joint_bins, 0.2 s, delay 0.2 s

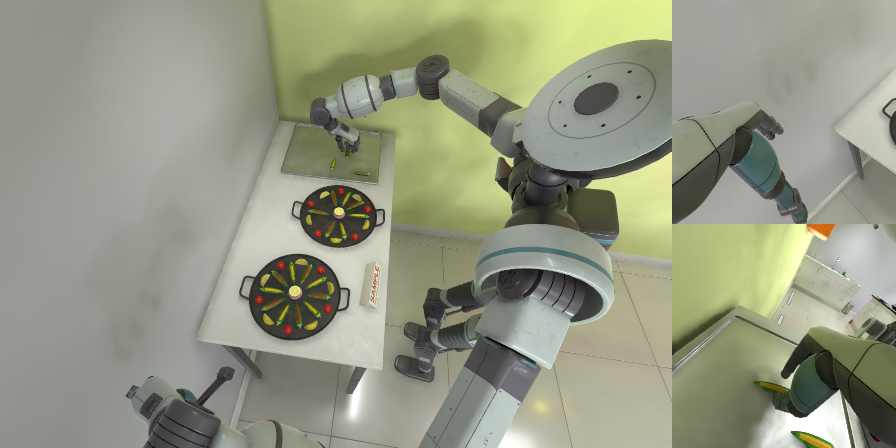R joints 101 45 -109 70 98 -105 -164, 674 -466 902, 1 -12 -99, -98 -18 2, 15, tips 21 33 154, 23 82 155, 8 54 93. L joints 35 65 11 95 65 -84 0, 638 658 1150, 0 0 -100, -100 0 0, 119, tips 21 13 152, 30 -130 154, 6 -130 154. Torso joints 524. Base. Camera 333 611 1925, 19 -54 -82, -93 -37 3

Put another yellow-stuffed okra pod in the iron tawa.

126 127 128 127 127 129 128 32 128 128 128 128 128 128 128 128 128 128 128 128 128 128 128 128 255 128 128 128 128 128 128 128 128 128 128 128 128 128
